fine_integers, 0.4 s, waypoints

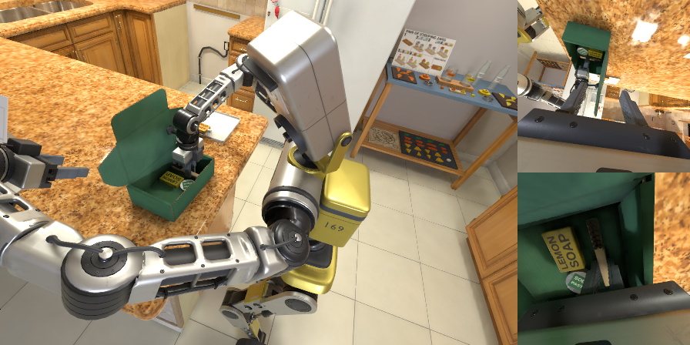R 408 -79 23, 0 0 -100, -12 -99 0, 15. L 530 211 251, -9 -76 -65, 99 -12 0, 60. Base. Camera 77 496 677, 11 -71 -69, -95 -28 13
40780,-7906,2298,31336,-1889,-17,1509,53011,21061,25136,18237,16119,-8474,6016,0,0,0

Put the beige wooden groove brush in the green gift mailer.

40777,-7909,1398,31360,-1900,17,935,52997,21046,25158,18234,16110,-8474,6016,0,4,0
